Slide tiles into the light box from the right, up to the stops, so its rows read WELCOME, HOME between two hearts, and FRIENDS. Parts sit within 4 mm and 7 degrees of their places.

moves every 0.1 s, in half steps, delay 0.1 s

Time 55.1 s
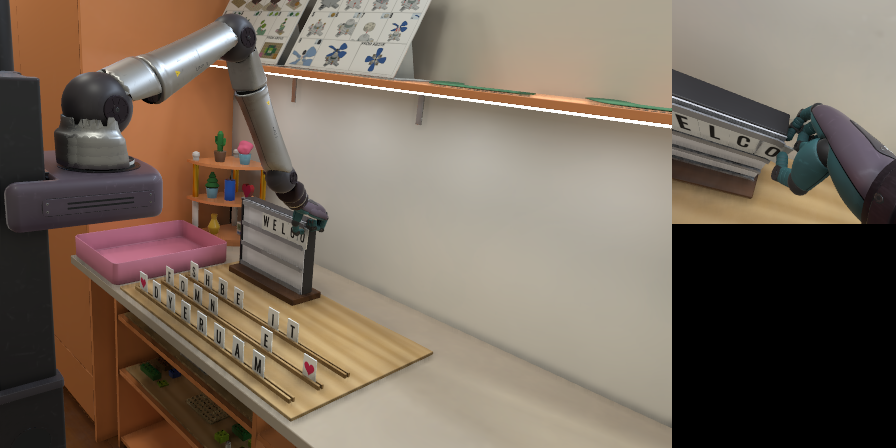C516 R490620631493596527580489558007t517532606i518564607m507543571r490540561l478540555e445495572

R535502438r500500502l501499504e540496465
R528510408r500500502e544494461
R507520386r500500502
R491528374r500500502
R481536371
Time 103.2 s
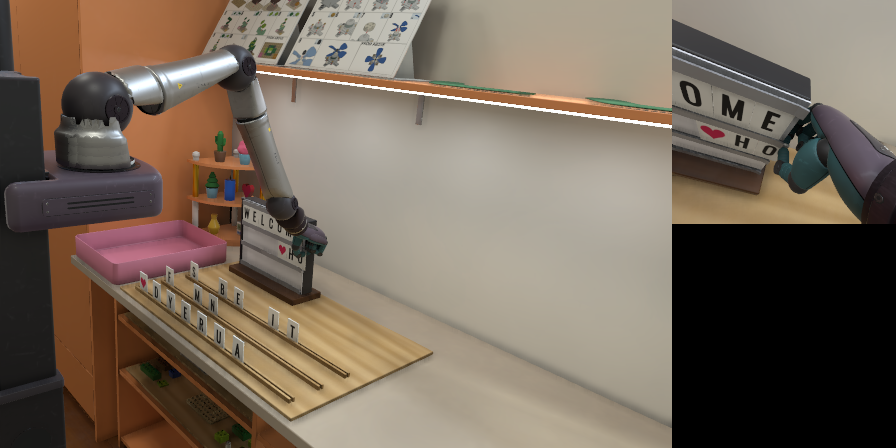C516 R491636631492596528581490558000t518537606i521551608m506545563r490542556l478542551e445510578

Rt500495500i499504500
Rt500492501i499512500m500499503r500499502l500499501
Ri498513500m500499507r500497503l500500503
Rt500499500i498511499m500498507r500499506l500499504
Rt500503499i499502499m500500506r500499504
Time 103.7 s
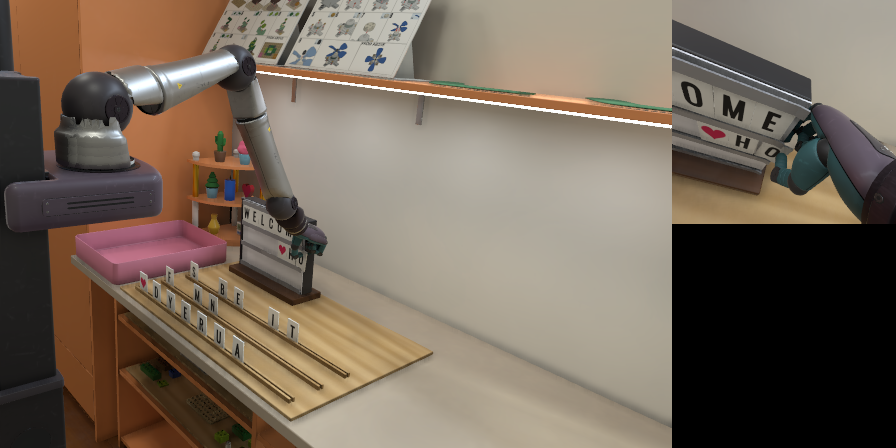C516 R490636631492596528580490558010t518529607i518564608m506543569r490540560l478541554e444510578

R510498485i500498500m500500504r500500503l501498504
R527498465m500500503r500500502
R525500443i500498500m500500502r500500502l501499503
R497506426498500499500r500500502l500500502
R453514419r500500502
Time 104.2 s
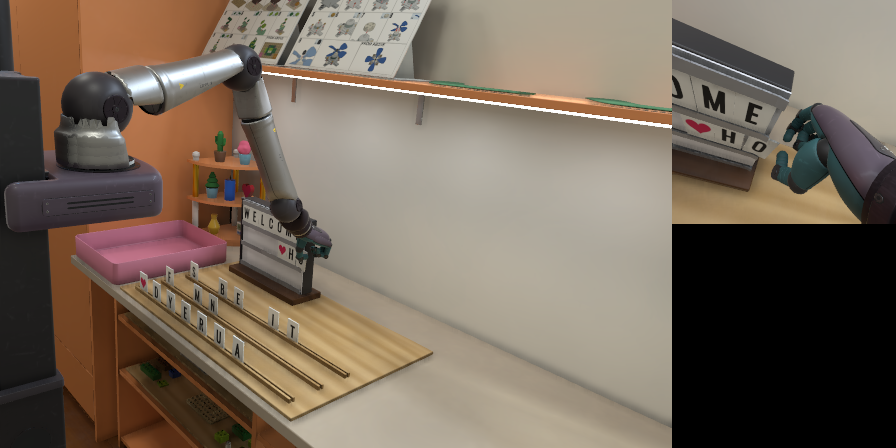C516 R494637624492596528581490558006t518532606i518562608m506543574r490540564l479539559e449509575

R415522418496502499500r500500502
R390526425494502498500e440504541
R374528438e425512549
R366526454
R363524470
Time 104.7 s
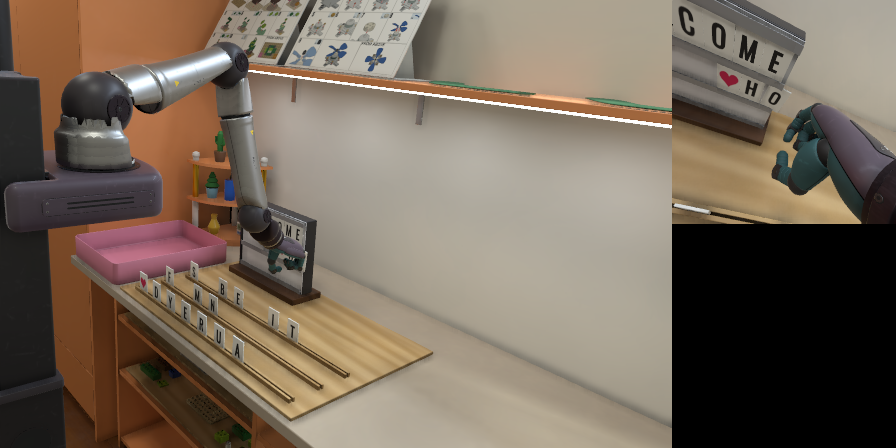C516 R471642609493597525581491558006t518532606i518562608m506543574r490540566l478539559e437510582

R360522483
R359522491
R356522494e398522537
R358524495
R370530495
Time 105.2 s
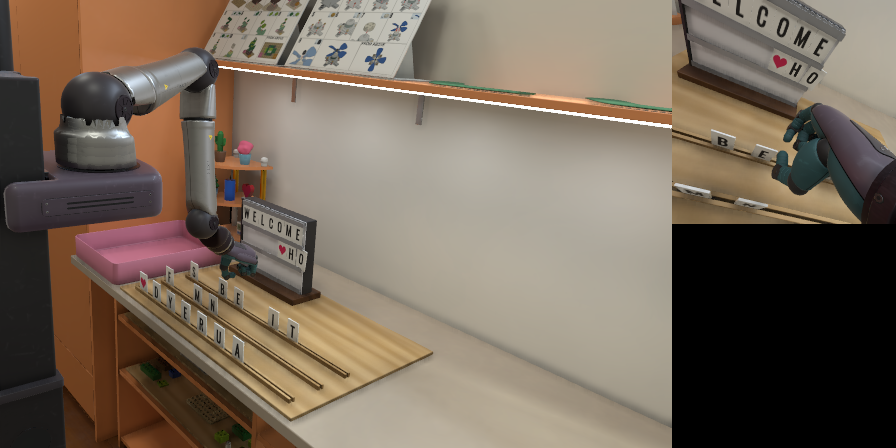C516 R441647607493597525581490558006t518532606i518562608m506543574r490540566l478539559e417515590

R396536493
R430530496
R463518497500500500500
hold
R497500497
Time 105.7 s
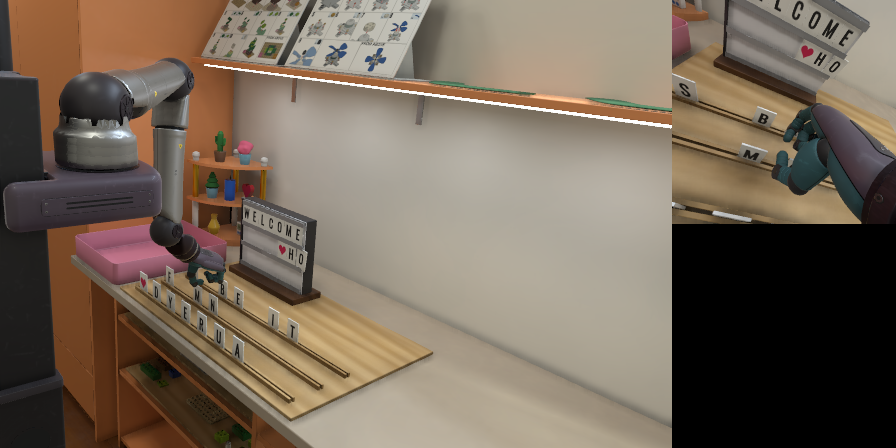C516 R426652607494597525581490558006t518532606i518562608m506543574r490540566l478539559e406521593

hold
hold
R491516508
R483534517
R480548520
R486548514
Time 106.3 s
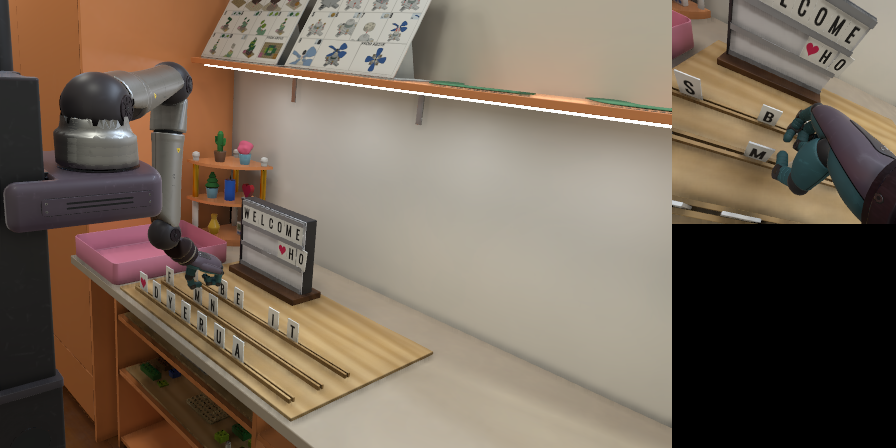C516 R424657609493597525581491558006t518532606i518562608m506543574r490540566l478539559e405525593

R492532506
R496516502
hold
Rt500504500i500495500
hold
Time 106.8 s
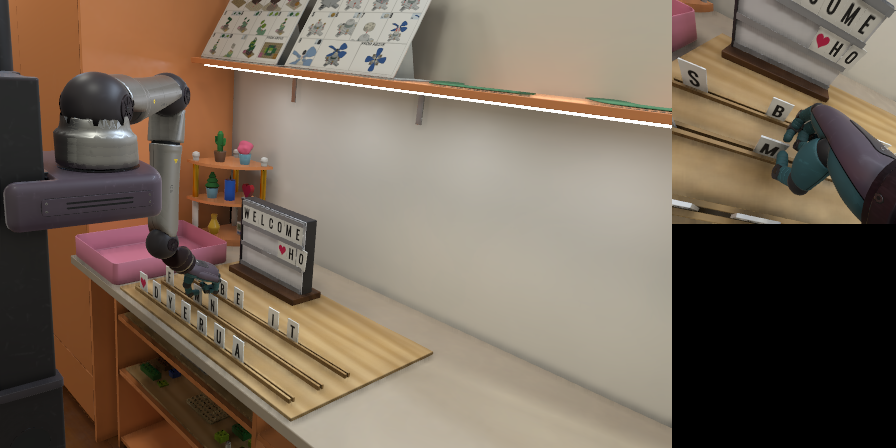C516 R423662610493597525581491558004t518533606i518561608m506543574r490540566l478539559e404529593

Rt500504500i501495500
Ri501495500
Ri501495500
Rt500501500i500495500
Rt500502500
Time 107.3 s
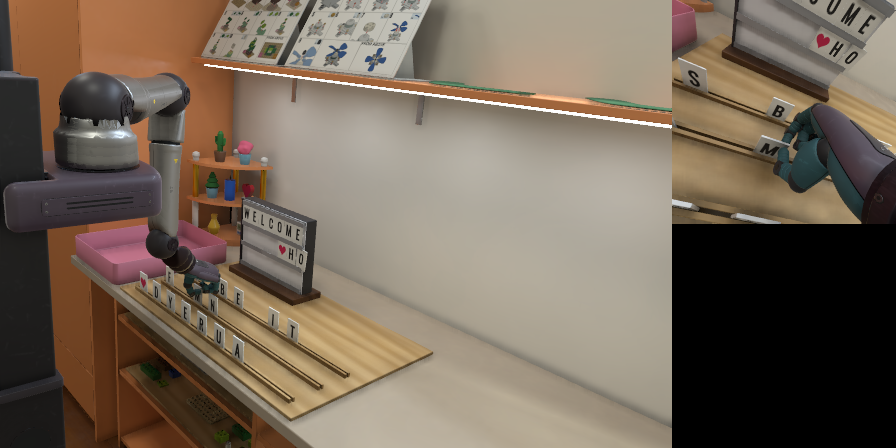C516 R423662610493597525581491558000t518537606i519553608m506543574r490540566l478539559e404529593

Rt500499500i500499500
Rt500505497i501494496m500500499r500500499l501500499
Rt501511493i502489492m500500497r500500497l501500497
R500494497t502515491i503486490m500500497
R500470497t502514491m500500497r500500497
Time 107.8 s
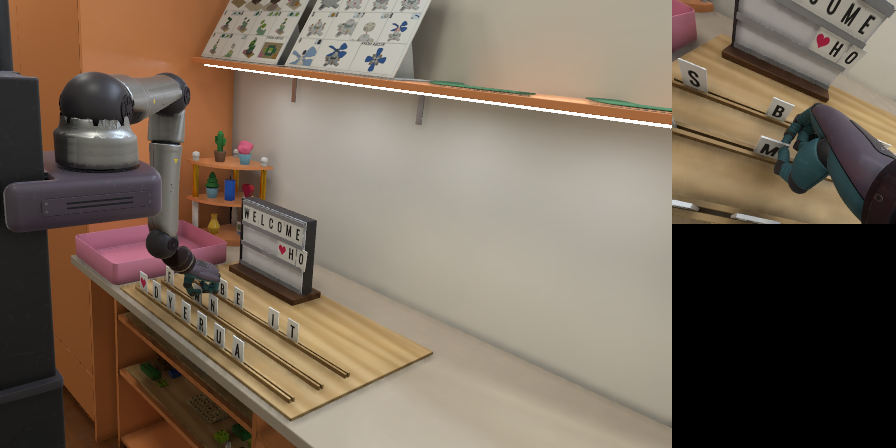C516 R423661610493597525581491558000t518538606i520552608m506543571r490540563l479539557e404529593

R503440497t502515491i502485490m500500497r500500497l500500498
R514408496i503485490m500500497l500500498
R532392496m500500497r500500497l501501498e513394485
R569406496m500500497r500500497l501501498
R602434494
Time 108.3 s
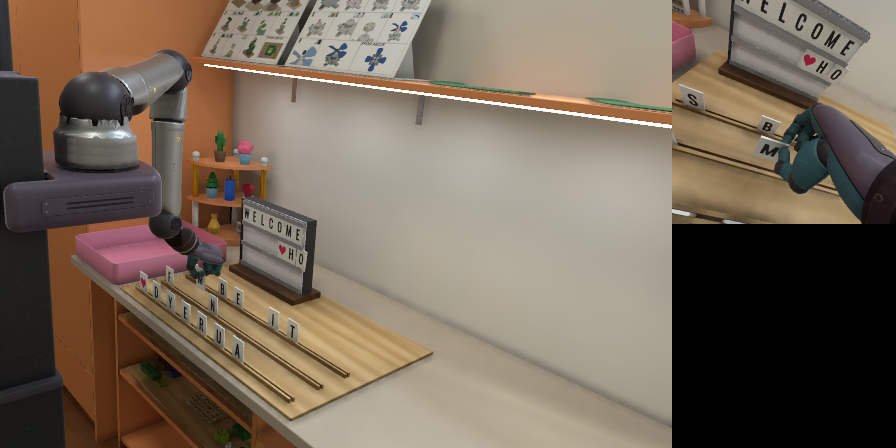C516 R428644610494597525581490558000t517538606i519552608m507544567r490540559l479540554e407512591

R626464494m500500497r500501498l500500498
R636480494
R639486494
R639486494m500501499r499501499l500501499
R639486494
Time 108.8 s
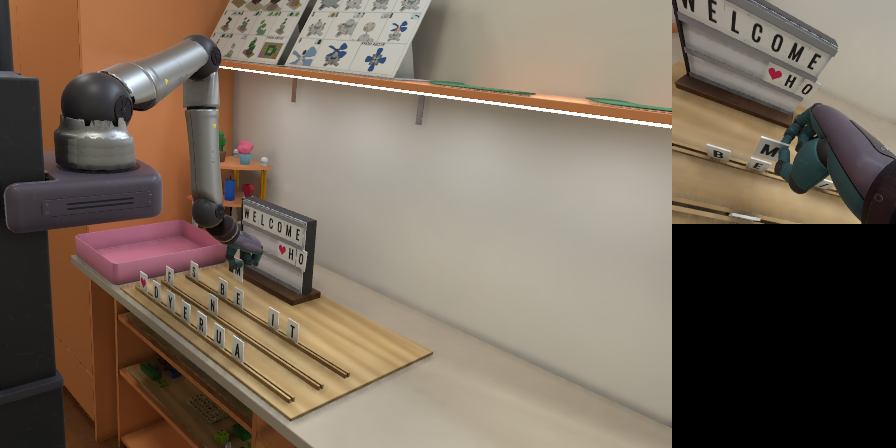C516 R456639610493597525581491558000t517538606i519552608m507544564r490541557l479541552e427506585

R639488494
R639488497i503485488r500501499l500501499e586498455
R638488504e583504452
R634490521e572508456
R624492539e563516459
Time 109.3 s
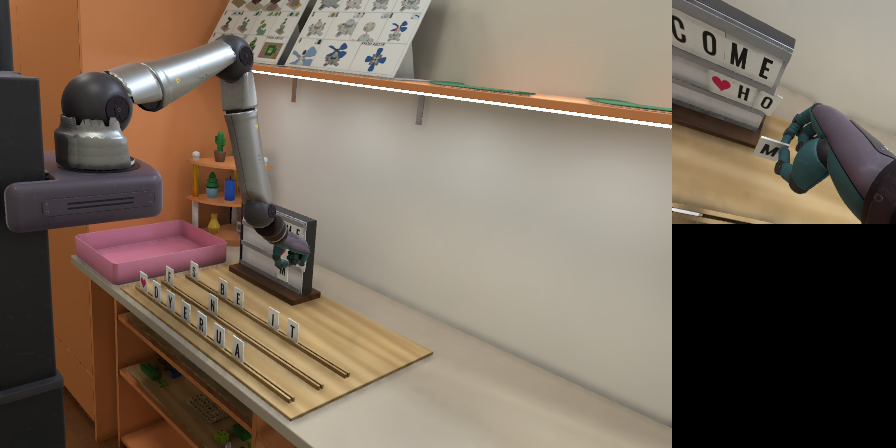C516 R486637611493597525581491558000t517538606i520551608m507544563r490542556l478542551e446506575

R599494550e547524472
R572496551e532520480
R541496535e518518491
Re508510496
hold
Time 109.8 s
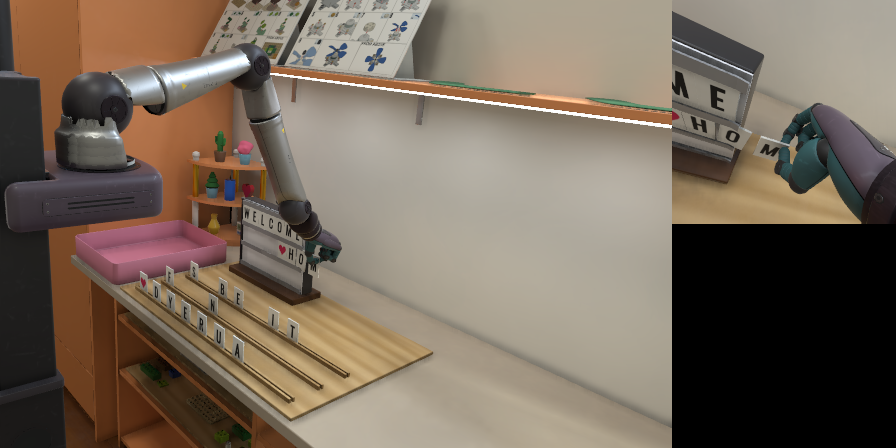C516 R501637620493597525581491558000t517538606i520551608m507544563r490542556l478542551e453509571

hold
hold
R493498502502500501500
R488498508504500501500
R480498514
R476500519
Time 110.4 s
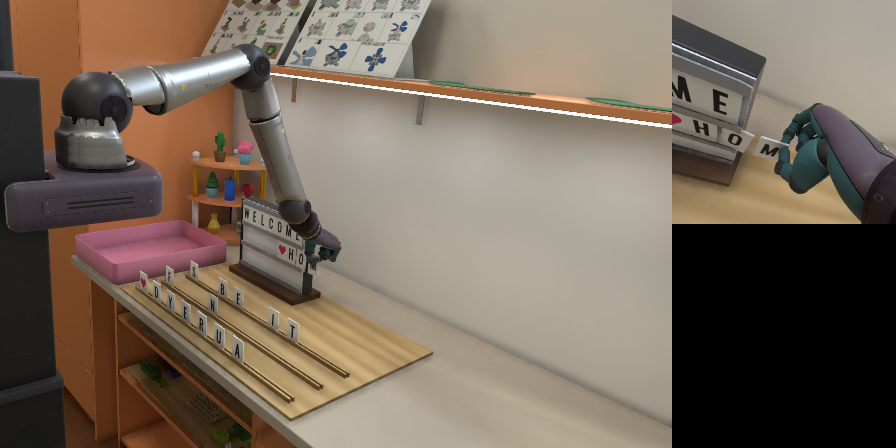C516 R499636622493596526581490558000t517538606i520551608m507544563r490542556l478542551e453509572

R473500522
R472498526
R473498529
R471498531
R472498526t504515491i503485488r500501500
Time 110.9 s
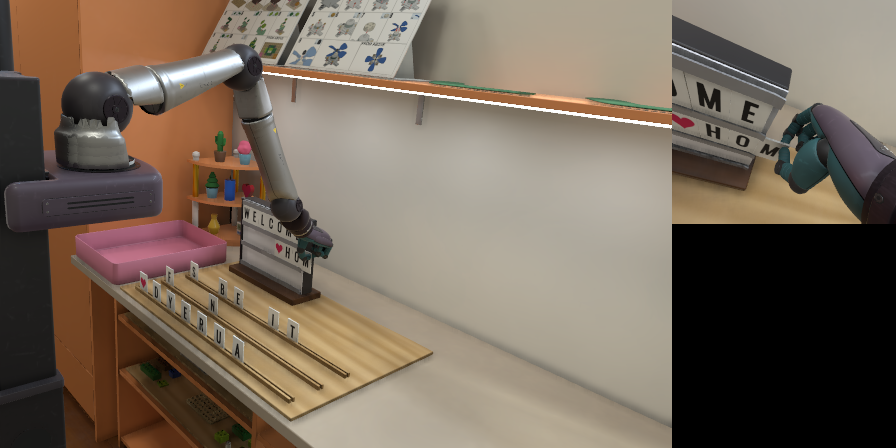C516 R494637628493596526581490558000t517538606i520552608m507544563r490542556l478542551e447510576

R475498523502500501500
R480496517
hold
hold
hold
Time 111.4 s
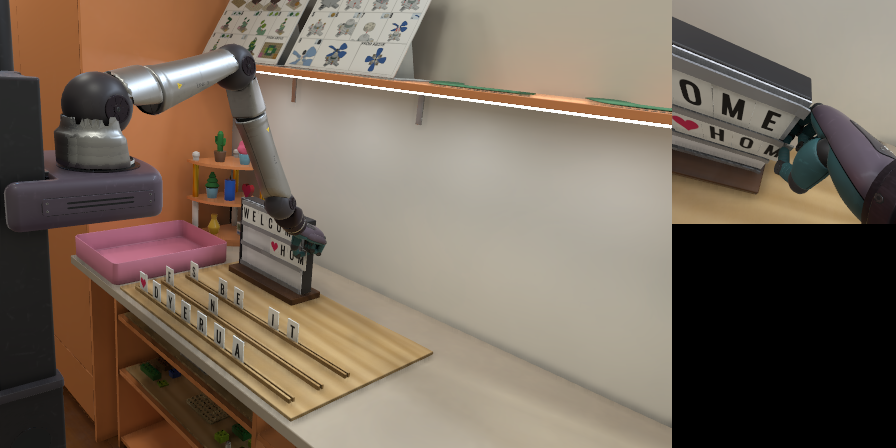C516 R490637631492596527581490558000t517538606i519552608m507544563r490543556l478542551e444510578

hold
hold
R498500499506500505500
R498502499512500510500
R498502499
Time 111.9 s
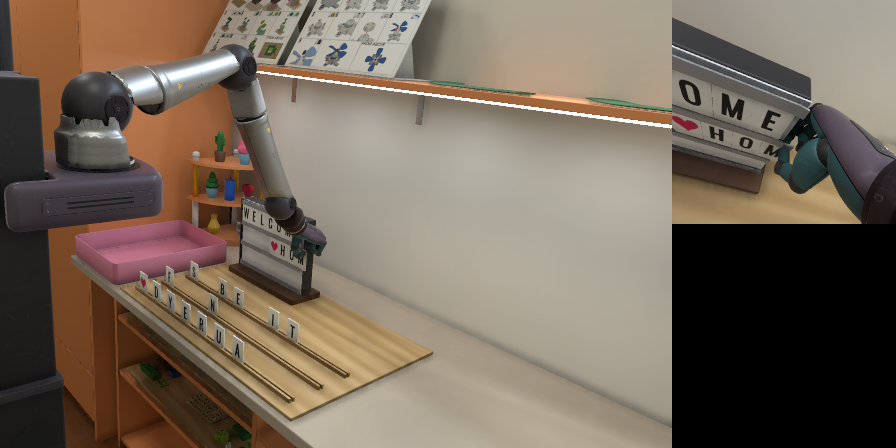C516 R490637631490595529581491558000t517538606i519552608m507544563r490543556l478542551e447510576

R501500498508500506500
hold
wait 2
Rt503512494i503488492
Rt501504498i501496497
Rt500499500i500501500
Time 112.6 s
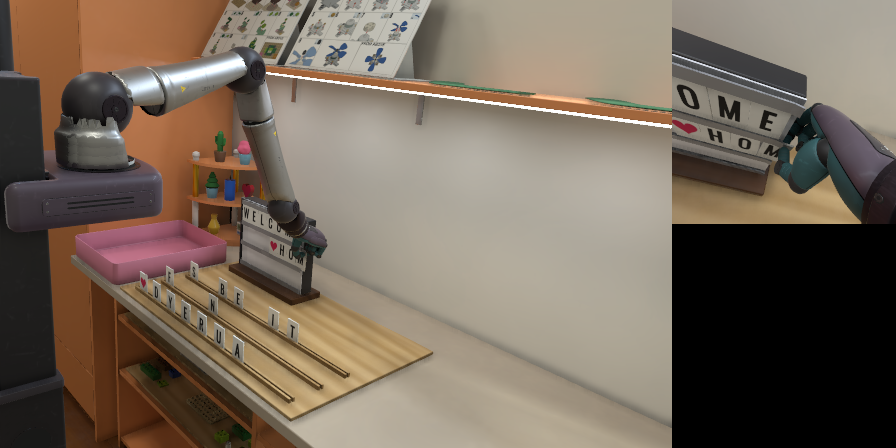C516 R490637632487594532582491557000t517538606i519552608m507544563r490543556l478542551e450511574

Rt500497500i500503500
Rt500494501i499505500
Rt501491501i499511499m500499505r500500503l500498504
Rt500496500i499508499m500500506r500499504l500499503
Rt501500500i499505500m500500506r500498507l501498506
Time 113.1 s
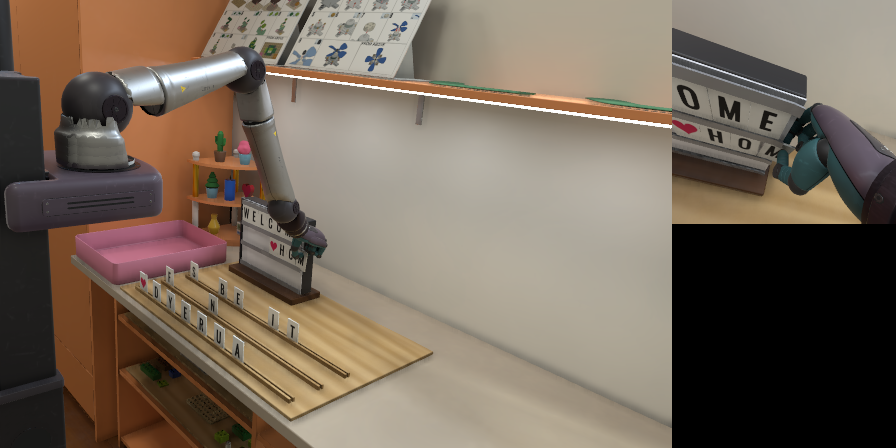C516 R490637632487594532582491557007t517530607i518560608m507544566r490543558l478541553e450511574

R501498493t500502500m500500506l500500503
R515498476m500499505r500500503l500500503e511498491
R527498455i500499500m500500502r500500502l500500502
R515502436497500497500m500500502r500500502
R482508425494500495500
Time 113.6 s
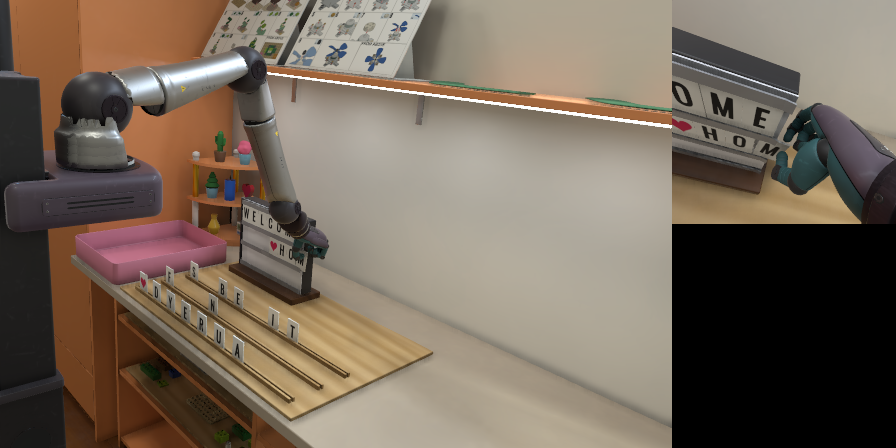C516 R493637627488594532582491557006t518532607i518562608m507543573r490541564l478540558e453510572

R438516419491500492500r500499501l500500501
R409520418491500492500
R391522418491500492500l500499501
R388522419491500495500l501499501e433508545
R384520420e435514542
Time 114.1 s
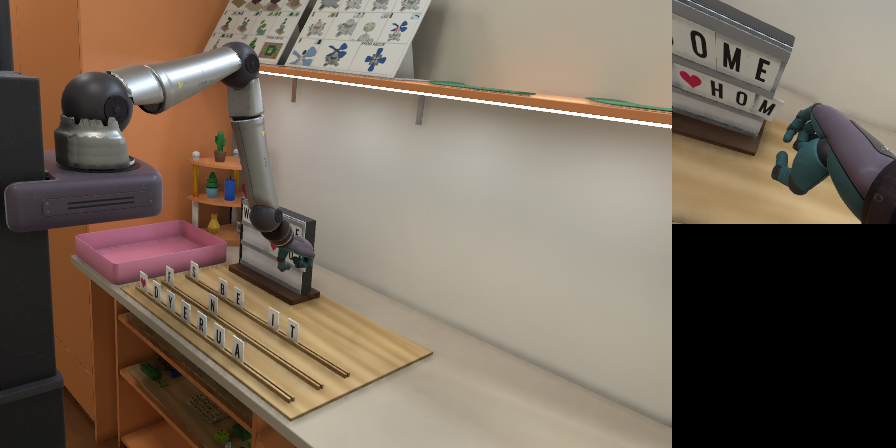C516 R478641611492596527581490558006t518532607i518562608m507543574r490540566l478539559e442509579

R383520425e442520537
R380518428498500499500e454528529
R379518429e455534528
R379516429e454542527
R379516429e450546528
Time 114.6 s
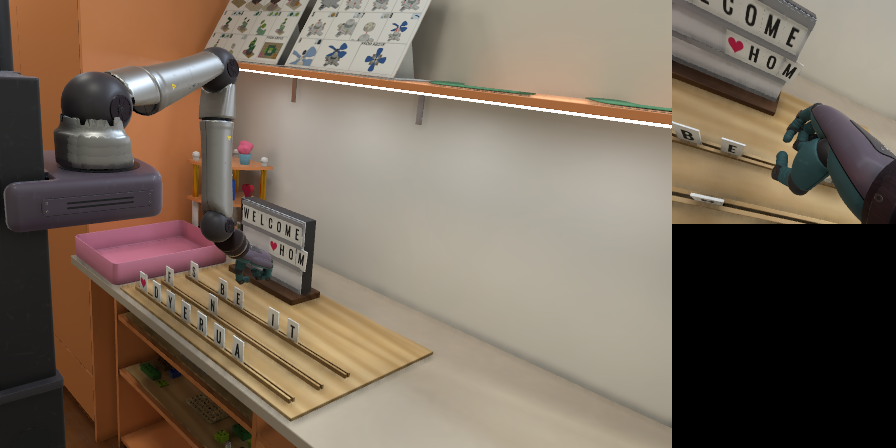C516 R453645595494597524581491558006t518532607i518562608m507543574r490540566l479539560e431515586

R379520429e448558527
R382524432
R402530443
R425530455
R456522471
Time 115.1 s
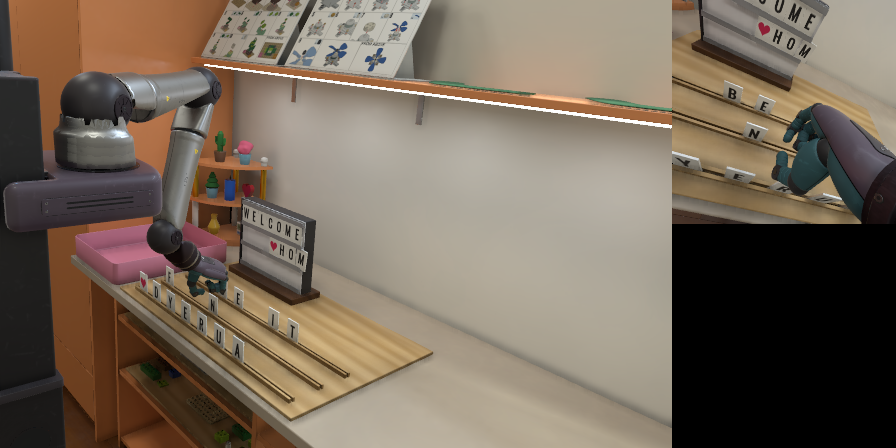C516 R429650581494597524581491558006t518532607i518562608m507543574r490540566l479539560e421528591

R479512485
hold
hold
hold
R492516509
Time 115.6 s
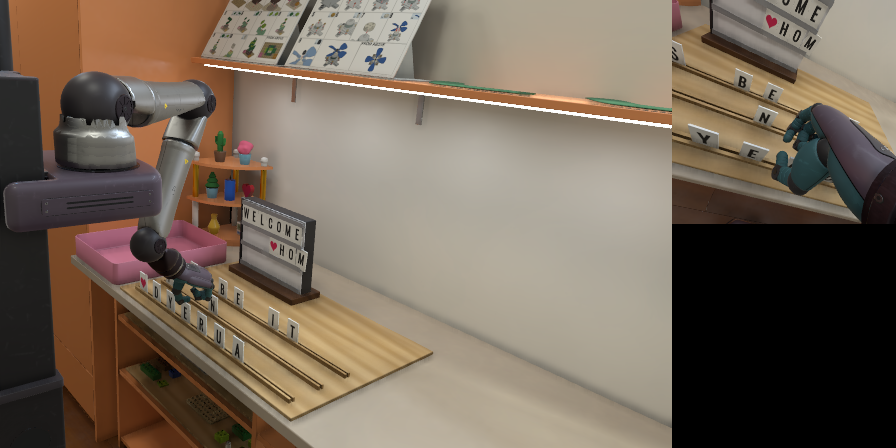C516 R425652579494597524581491558006t518532607i518562608m507543574r490540566l479539560e420531591

R486532517
R482548521
R486548514
R491534508
hold
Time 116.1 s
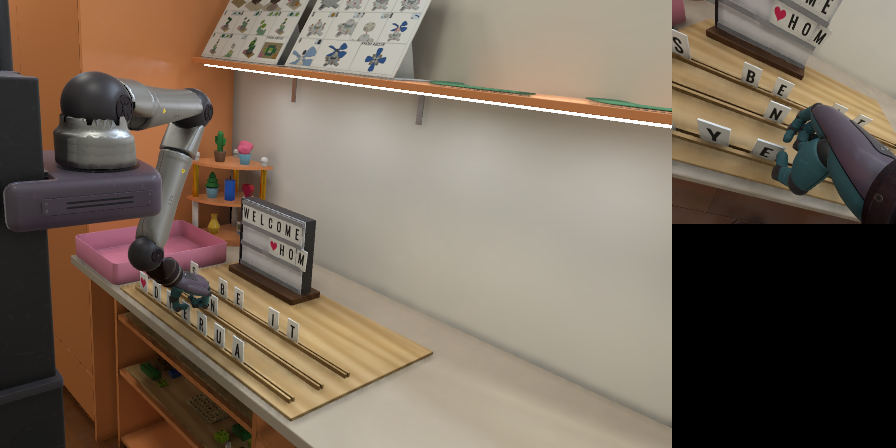C516 R422661582494597524581491558006t518532607i518562608m507543574r490540566l479539560e418538591

hold
Rt500505500i501495500
hold
Ri501495500
Ri500495500
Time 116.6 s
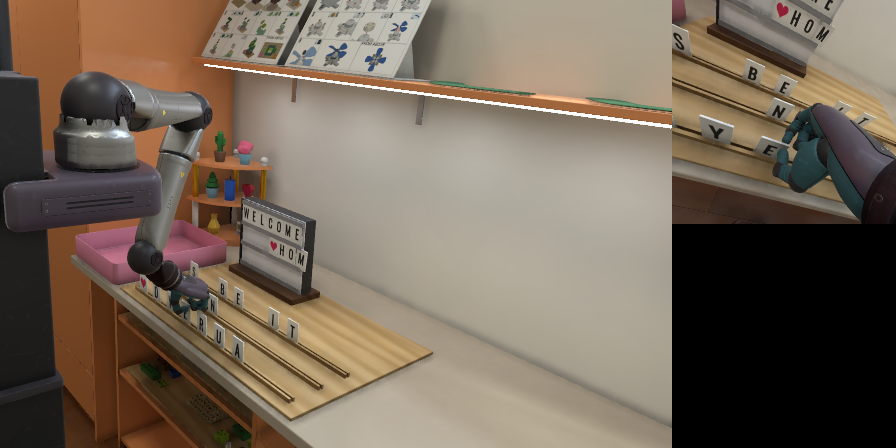C516 R422661583494597524581491558000t518536607i519557608m507543574r490540566l479539560e418538591

Rt500501500i500495500
Rt500501500i500495500
Rt500503500
Rt500501498i500497498
Rt501507494i502492494m500500497r500501498l500500498
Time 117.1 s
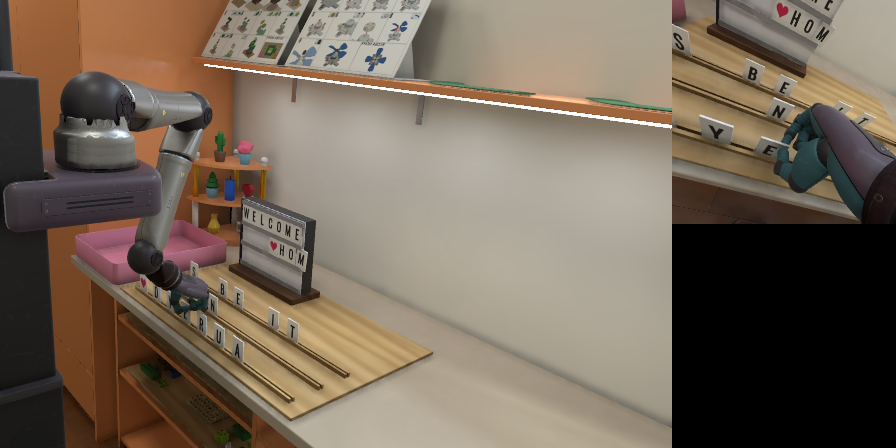C516 R422661583494597524581491558000t517538607i519552609m507543574r490540566l479539560e418538591

Rt502513491i503487490r500500497
R500496497t502514491i503487490m500500497l501500497
R500472497t502515491i503486490m500500497r500500497
R501444498m500500497r500500497l501501497
R512412502m500500497r500500497
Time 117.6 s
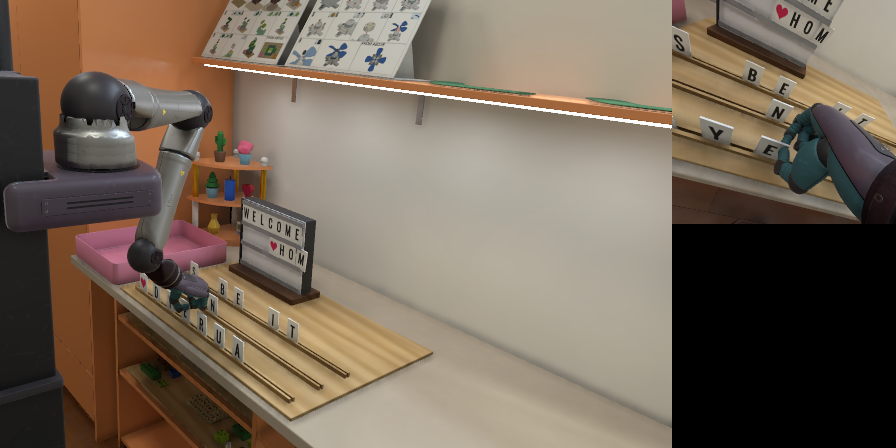C516 R422658583494597524581491558000t518538606i519552607m507543569r490540561l479539556e418535591

R525396508m500500497r500500497l500500498e512388495
R555406518m500500497r500500497l500500498e523388485
R585432530
R610460538m500500497r499501498l500501498
R620478544502500501500
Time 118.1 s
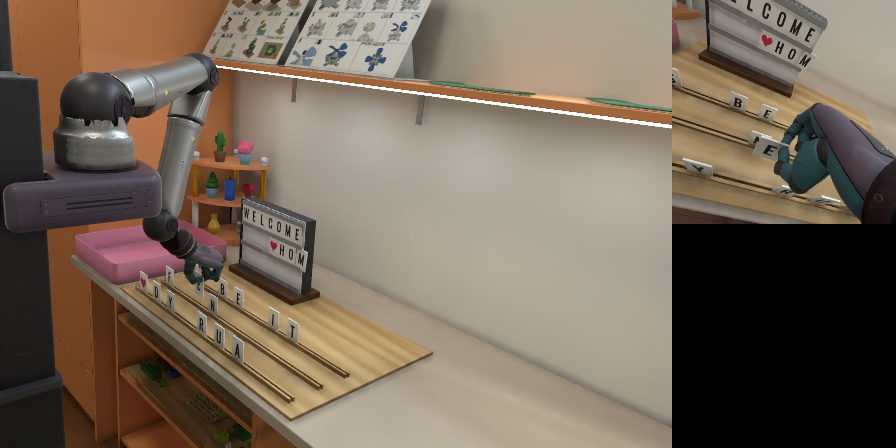C516 R434641588494597524581491558000t518538606i519552608m507544565r490540558l479540553e425513588

R624486545
R624490545m500501499r500501499l500501499
R624488545e550472469
R624488545
R624488545r500502499
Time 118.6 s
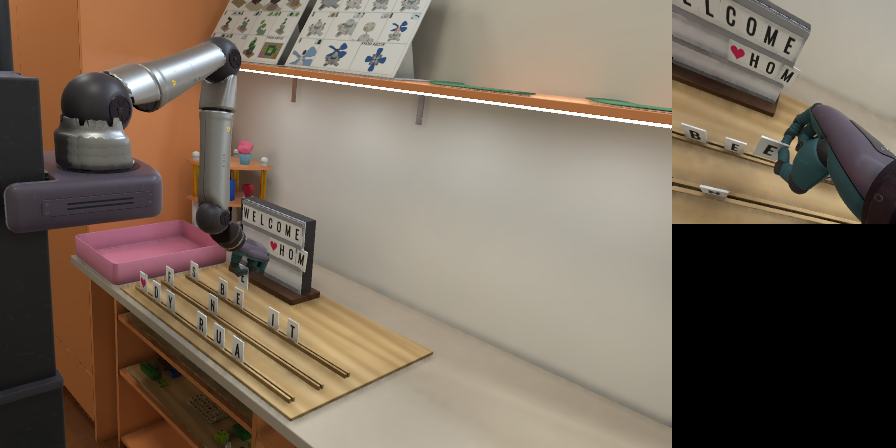C516 R461639598493597525581491558000t518538606i519552608m507544563r490541556l478542551e437506581

R624490545
R622490548
R619488551
R613490562
R606492566
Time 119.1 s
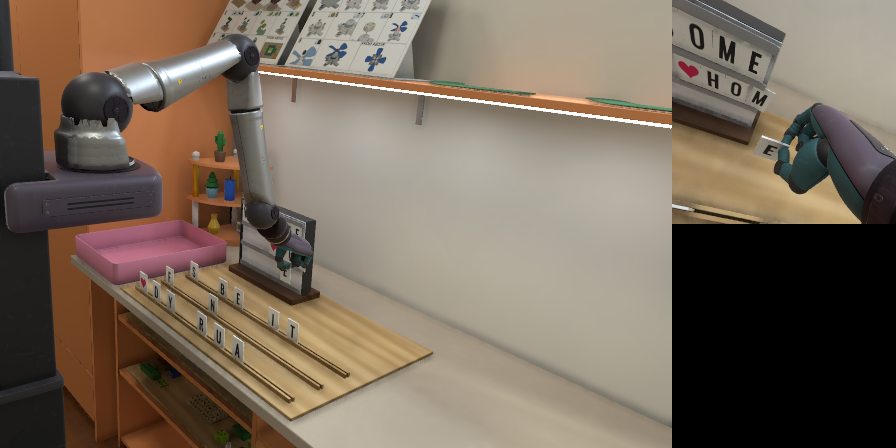C516 R487637609493597524581491558000t518538606i519552608m507545563r490543556l478542551e449505573

R586494565
R565496553
R535496533
R517498514
R503498503
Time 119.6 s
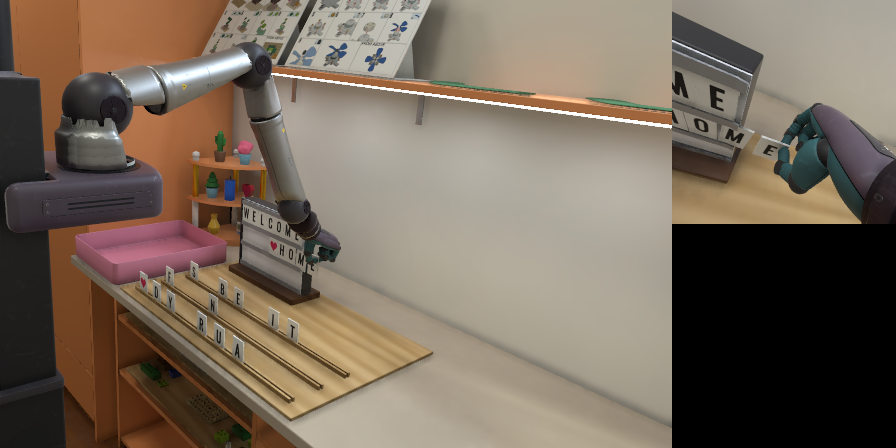C516 R500636620493597524581491558000t518538606i519552608m507545563r490543556l478542551e454508570

hold
hold
R495498503e488502511
R487500510501498498500e486504514
R480500517e480502517
R476500522e479504519
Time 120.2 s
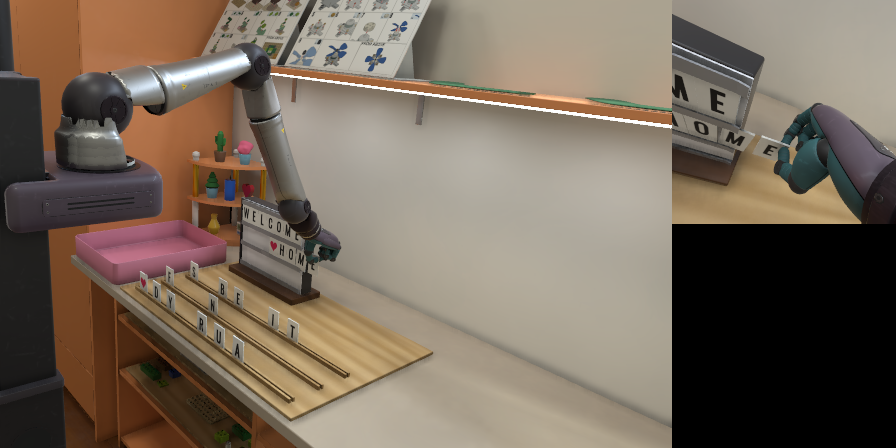C516 R499636621493597525581491558000t518538606i519552608m507545563r490543556l478542551e452509572

R475498523e475502521
R472498526e475504521
R471498528e471504522
R471498531e472504521
R474498528e473504519
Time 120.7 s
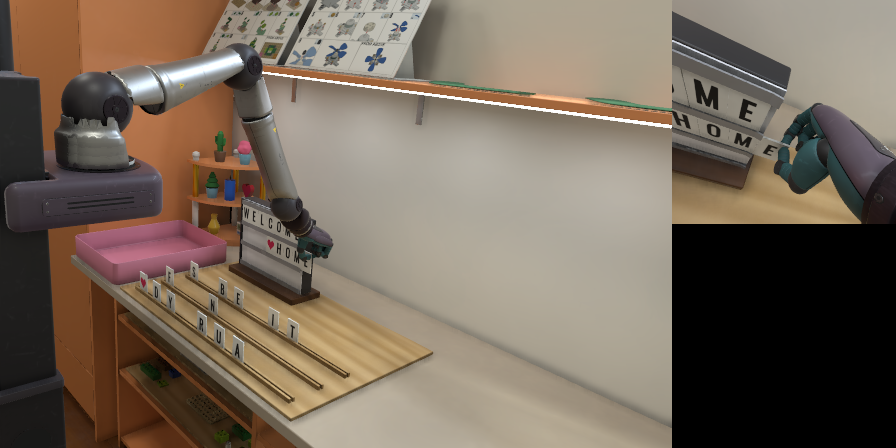C516 R493636627494597525580490559000t518538606i519552608m507545563r490543556l478542551e446510576

R478498523e476502516
R484498513e483502511
Re493502505
R498498499
hold
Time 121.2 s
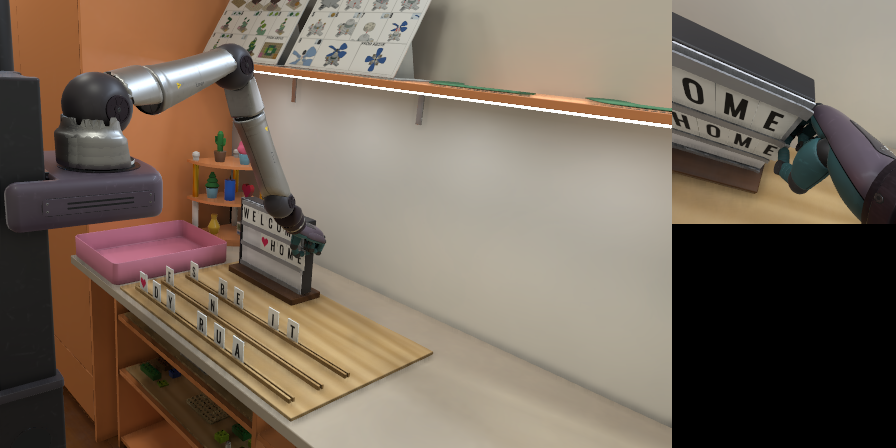C516 R490637631494597525581490558000t518538606i519552608m507545563r490543556l478542551e443510578

hold
Rt501508496i501492495
Rt500501500i500499500
Rt500497500i499502500
Rt500495501i497504500
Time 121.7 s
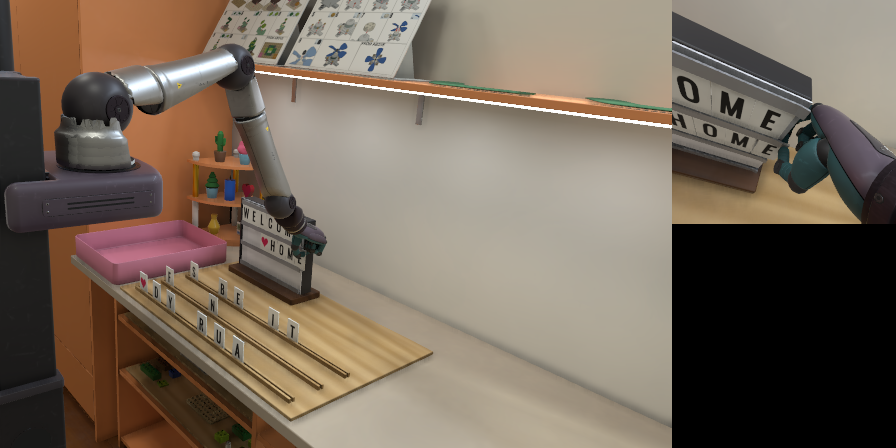C516 R490637631493597525581490558000t518538606i521552608m507545563r490543556l478542551e443510578

Rt500492500i499510499m500499503r500499502l500499501
Ri499511500m500500506r500497503l500499504
Rt500499500i498510500m500499507r500498506l500499503
Ri498503500m499500506r500499504l501499505
R509498486i499499500m499500505l500500503
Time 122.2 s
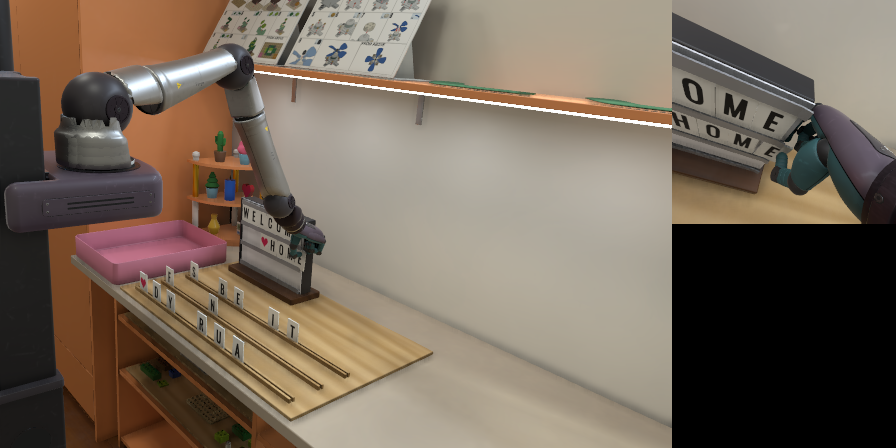C516 R490636632494597525580490559008t518531606i518565607m507544570r490540560l478540554e443510578

R524496468i500497500r500500502l500500503
R524498447m500500502r500500502
R504504430r500500502e519490484
R465512423m500500501r500500502l501500501
R427520422r500500502
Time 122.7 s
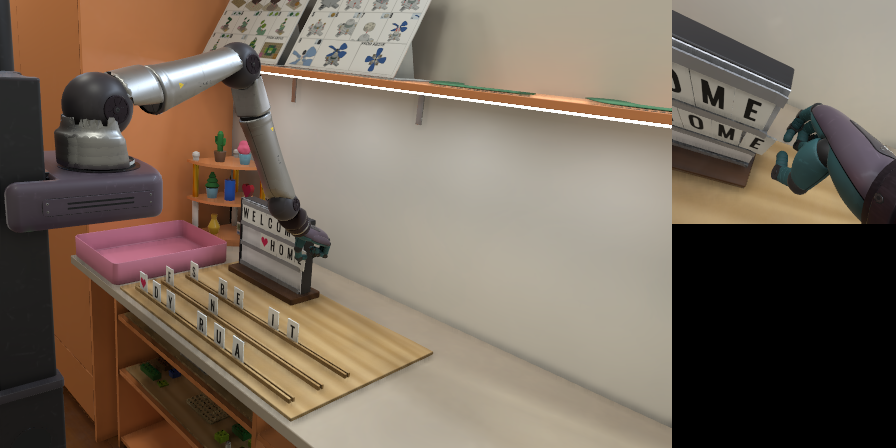C516 R492637623494597525581490558006t518532606i518562608m506543574r490540563l478540558e447508576

R400524429r500500502
R384524442499502502500l500499501
R375520462
R371516482
R367514500500500500500e406512546
